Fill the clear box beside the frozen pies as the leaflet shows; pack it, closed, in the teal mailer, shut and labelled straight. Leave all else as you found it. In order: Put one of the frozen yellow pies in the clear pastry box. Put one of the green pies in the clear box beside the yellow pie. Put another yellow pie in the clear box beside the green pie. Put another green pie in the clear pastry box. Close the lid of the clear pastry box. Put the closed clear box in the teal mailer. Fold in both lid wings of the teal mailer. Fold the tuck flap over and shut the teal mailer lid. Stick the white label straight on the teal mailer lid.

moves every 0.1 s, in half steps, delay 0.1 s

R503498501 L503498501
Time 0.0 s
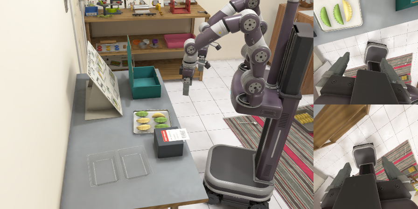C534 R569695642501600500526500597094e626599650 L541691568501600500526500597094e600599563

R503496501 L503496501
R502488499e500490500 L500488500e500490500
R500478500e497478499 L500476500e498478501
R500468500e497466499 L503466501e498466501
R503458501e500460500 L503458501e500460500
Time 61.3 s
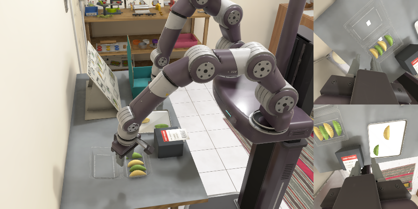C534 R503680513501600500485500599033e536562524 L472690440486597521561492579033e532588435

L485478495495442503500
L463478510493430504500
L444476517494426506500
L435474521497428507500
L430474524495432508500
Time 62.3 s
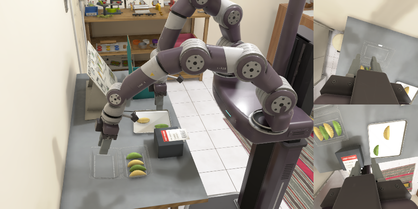C534 R503680513501600500485500599033e537562524 L451681445472596493474500597033e527589447

hold
hold
hold
L502500499
hold
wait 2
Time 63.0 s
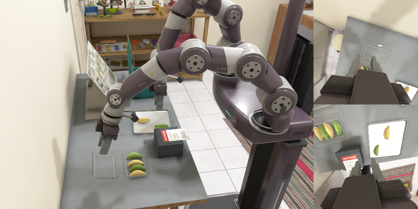C534 R503680513501600500485500599033e537562524 L451681445472596493474500597033e527589447

R493510490501500502537 L499508496506500506500
R484524475502500503500 L499518491513500513500
R473538463502500506500 L496526486524500522500
R465546454501500509500 L494528483531500530500
R463550450500500512500 L493528478532498534500
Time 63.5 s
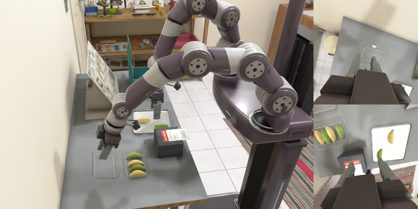C534 R498688506497600502485498599070e530569518 L450687442458590508475480595033e528591441

R464550449500498512500 L493528478530498535500
R466548451500498512500 L494526480533500536500
R462552449502500513500 L494526483537500538500
R456560443502500513500 L491528479540500543500
R455560441502500513500e485544474 L492528477538500544500e531614463
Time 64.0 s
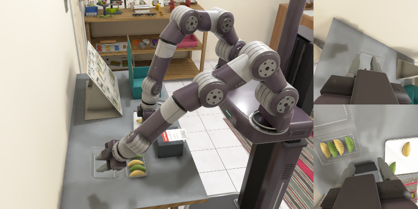C534 R487703492487599504485494599070e524585506 L447696437432565533486444582033e540615431

R465546454500498512500 L496522479530500535500
R478530469e494526483 L499514484519498521500e500548478
L501502494508500512500e495518489
R499500498
R501498502
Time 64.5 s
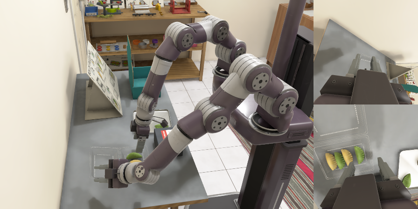C534 R481711485482598504484493598070e521594501 L446699433422546541497431572033e541627426

hold
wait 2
L502498503
hold
hold
R502506503
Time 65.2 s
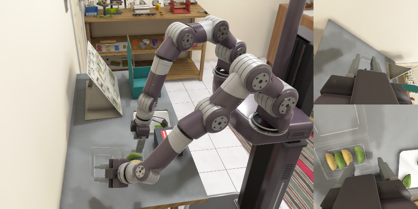C534 R481711485482598504484493598070e521594501 L446699433422546541497431572033e541627426

R501516504 L501498502
R501524504
R503528505
R502526503
R502522503
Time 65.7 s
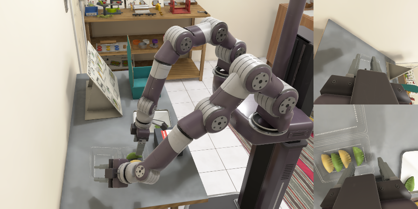C534 R481717485482598504484493598070e519599501 L446700433422546541497431572033e541627426

R502520503
R501518502499500503500
R501512502
R503506501
R503502501
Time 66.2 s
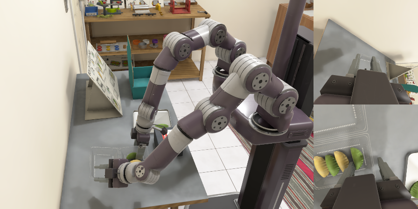C534 R481722486481598504484493599070e519603500 L446700433422546541497431572033e541627426

hold
hold
L501506504
R501502502 L499514510e488508500
L498524516500502500500e483512499
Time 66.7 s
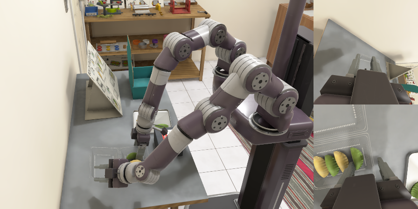C534 R481722485481598504484493599070e519603500 L446701434422546541497431572033e540628426

L496530519500504500500
L495532522e482520505
L494526520499502503500
L496522519
L496518519e491512508
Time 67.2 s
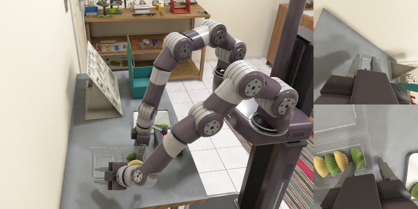C534 R481722485481598503484493599070e519603501 L445709439422546544500431572033e537634428

L496512519e488504508
L498508518
L499500517500504500500
L501492516498510501500
L505480511494520502500
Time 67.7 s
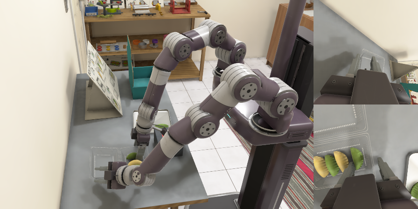C534 R481722485481598503484493599070e519603501 L444711444423546545501431572033e534634429

L511472510489532502500
L515464509484542501500
L520460509479548497500
L524460508473548496500
L530464506470546494500
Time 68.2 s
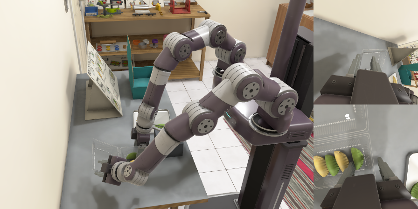C534 R481722485481598504484493599070e519603501 L447703446442553562528441576033e531626425

L534466504465546490500
L537468502460544486500
Re500504500 L540472503456542483500e481430519
L543474503451540484500
L544480505449536488500
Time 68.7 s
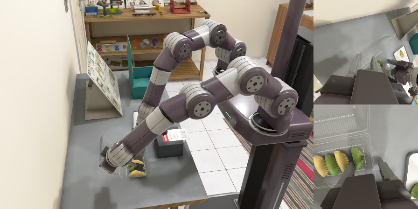C534 R481722485481598504484493599070e519603501 L456695446473579555554465576033e527608429

L545484504449530491500
L546484497456522495500
L545484488467514497500
L541484478480504499500
L531482475490490499500
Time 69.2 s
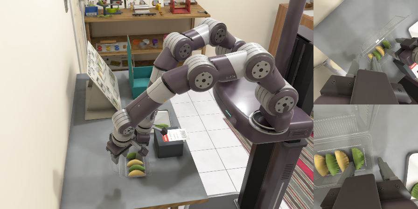C534 R481722485481598503485494599070e519603501 L468691445485595526569491572033e532594437

L511480481494466499500
L490478495496444501500
L464476511495430503500
L447474520493426504500
L435476528495428503500
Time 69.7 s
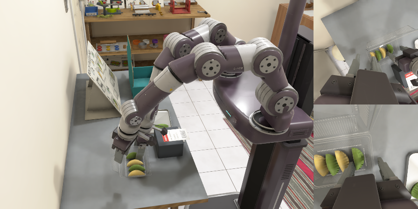C534 R481722485481598504485493599070e519603501 L465686443476596512530496595033e534588441

L430476529496434505500
L444478524496448505500
L463484517496464505500
L482492509498482504500
hold
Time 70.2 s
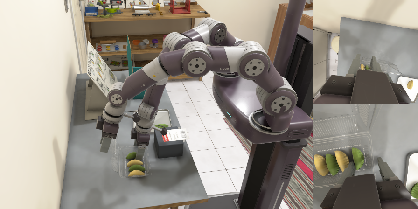C534 R481722485481598503484494599070e519603501 L451681449471596495483500599033e528592449

hold
L502498499500500500500
hold
hold
R504496502
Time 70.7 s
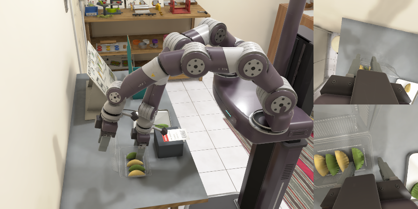C534 R481722485481598503484494599070e519603501 L450681449471596494482500598033e528592449

R504486502
R501470502
R502454503 L505498504
R510440512501502497500 L508504512500504500500
R520430527498502494500 L509510521500506500500
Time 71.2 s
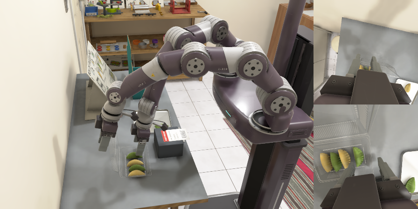C534 R482713486482598504485493599070e521595502 L451682450471596495483500599033e528592449

R534426549498502489500 L504522524500506500500
R546426568498502487500 L500532522500504500500
R554426579497502485500 L498538518
R555426581497502485500 L500536514
R552430576499502484500 L516524518
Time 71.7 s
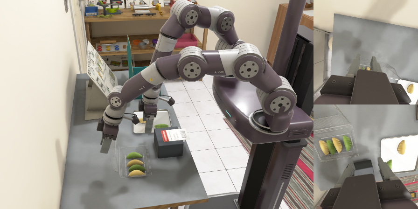C534 R493692504492600501486498599070e527573516 L451691455472596496486500599033e526598452

R548438567500502486500 L534512526500502500500
R534458545499502491500 L548504530502502496500
R519478526500502493500 L557502532502500489500
L557510532503500479500
R501496502 L556520531504500473500
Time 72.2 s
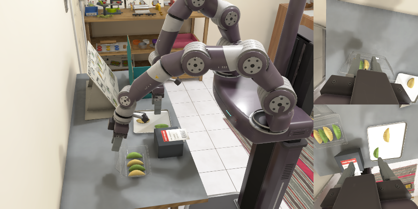C534 R501683514500600500487500599070e533564524 L463693463479598497487500599033e530595456

R502498499 L555532522505500478500
L550536515502500489500
L545540511501500494500
L537540509
L527536509
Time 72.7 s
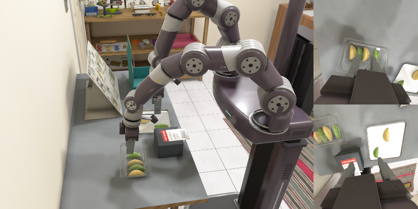C534 R501683514500600500487500599070e533564524 L476705467490599498487500599033e530597458

L520530509
L513524506
L511518502
L507512500
L504508499
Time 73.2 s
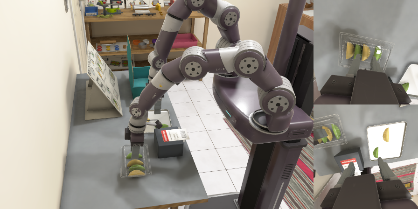C534 R501683514500600500487500599070e533564524 L479710468490600499487500599033e530601459

L503502501
hold
hold
hold
L502490499
L503476501
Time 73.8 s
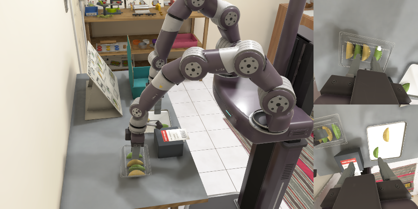C534 R501683514500600500487500599070e533564524 L479709468490600499487500599033e530600459

L502456499
L502444499
L503450498
L503464501
L502482499
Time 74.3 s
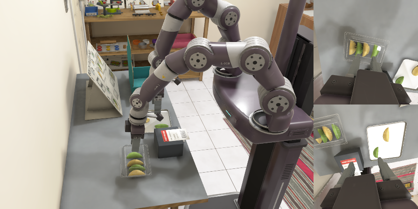C534 R501683514500600500487500599070e533564524 L479698468490599499487500599033e533592459

hold
hold
L503498501
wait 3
L503498498
hold
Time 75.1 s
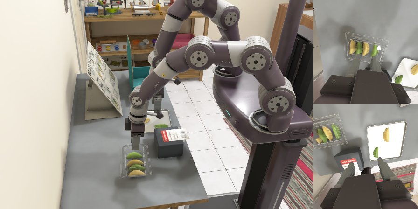C534 R501683514500600500487500599070e533564524 L479698468490600499487500599033e533591459

hold
hold
B500496498
B499486494
B498472487
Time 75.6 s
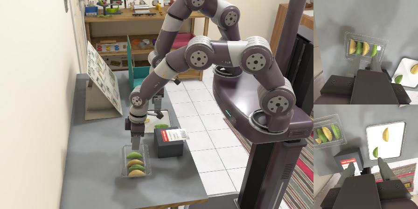C534 R501683516500600501488499599070e533564527 L479698470490600499487499599033e533591462

R502500511498500501500 B496459481
B495449476
B495443473
B495442472
B495444474
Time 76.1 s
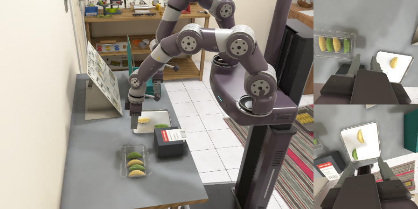C534 R502683554500600500497500600070e535564561 L475698511490600499496500600033e529591495

R501498494 B495450477
B496460481
B498472487
B499487494
hold
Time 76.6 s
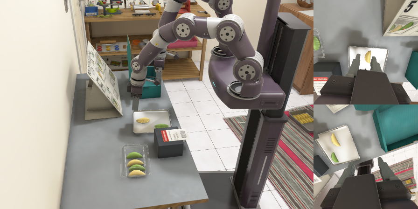C534 R504683580500600499503501600070e538564583 L476697538490599500502501600033e528591518

hold
hold
hold
hold
hold
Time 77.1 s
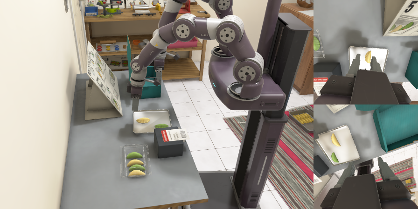C534 R504683579500600500503500600070e538564583 L476698536490600500502500600033e528591518

hold
hold
R496504483500500500466 L518492495500500500503
R489510464498498501500 L539486494
R480516437 L566476488
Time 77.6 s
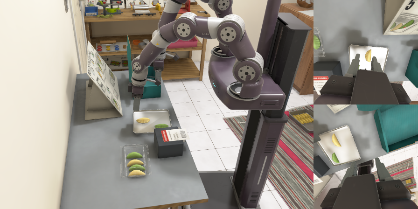C534 R502685573500600499502501600036e536565581 L481696535490599500502500600036e530588518

R471524411497496502500 L588468478503498501500
R466528396493494504500 L601466465504496499500
R463530388492492505500 L603468452503496498500
R461532385491492504500 L594474436505494497500
R459534386491492504500 L584480419505494497500
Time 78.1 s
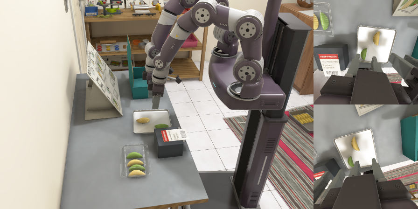C534 R493692548498600495497505600036e529577566 L504688525489599504499496600036e546572510

R460534388492492505500 L562490405505494497500
R460532388492492505500 L542498392505494497500
R459530386492492505500 L520508384503494498500
R460530388490492507500 L502516382502494499500
R463530393491492504500 L487520382502496499500
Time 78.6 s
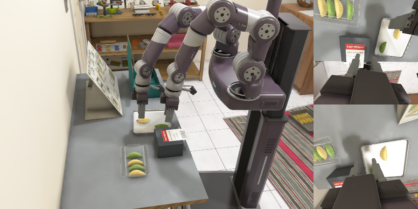C534 R481702517495599489490510599036e525594550 L513688496490599509494490599036e552570493

R466528403492494503500 L474524383502496499500
R474522426493496504500 L465528387500496500500
R483514452 L459528389500496500500
R493506474 L455528391500496500500
R497500492 L450530394500496500500
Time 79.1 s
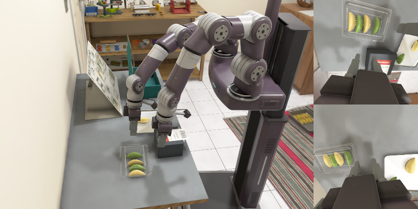C534 R474707499493599486486513598036e524610543 L501697463490599513490486599036e544581475

L447532396498496501500
L443532398498496501500
L445530405
L449528414
L460522435
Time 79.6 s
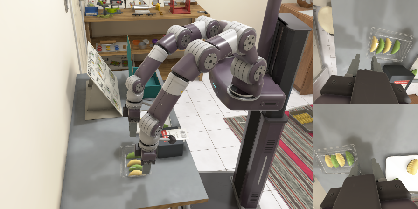C534 R474707499493599485486514598036e524610543 L487705440491599514488485598036e533598460

L475512459
L488504482
L497500495
hold
hold
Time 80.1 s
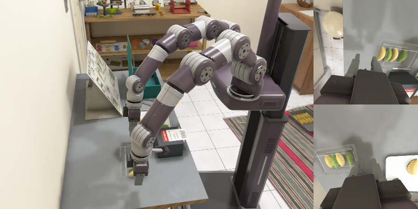C534 R474707500493599485486514598036e524610543 L483707434490599513488486598036e531603457

hold
hold
L501496502
L501496504
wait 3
R502508503 L501508504
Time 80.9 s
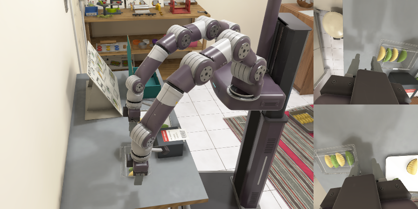C534 R474707500493599485486514598036e524610543 L483707434490599512488486598036e531603457

R502520503 L500520507
R502534503 L498532508
R502542503 L498540511501502502500
R502542503 L498540508
R502534499 L500534507500500500500
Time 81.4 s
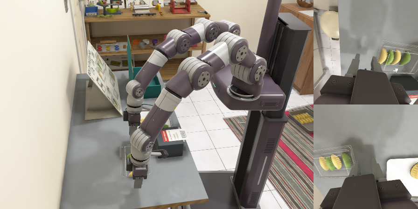C534 R474717500493599485486513598036e523618542 L482717436490599513489486598036e529610457

R504524495 L501524509
R505514492 L502514513
R503504491 L501504516
R505500490 L501498516
R503496491 L500496514
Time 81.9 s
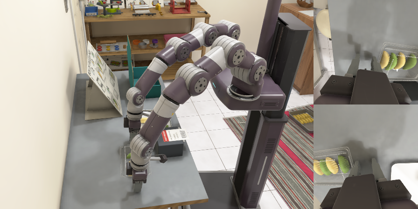C534 R475721498493599485486514598036e524624541 L482721439490599513489486598036e528613458

R503498493 L499498510
hold
R502498496
L502498506
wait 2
R502494496 L502494506
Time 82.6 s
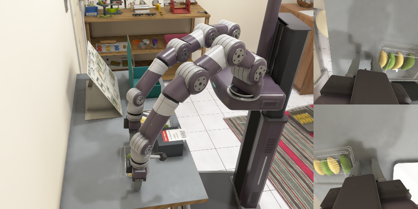C534 R475721497493599486487513598035e524624541 L481720440490599512489486598035e528613458

R503488498 L503488508
R503476501 L502480511
R503466508 L500470519
R501458523 L500462536
R497452540 L498454552
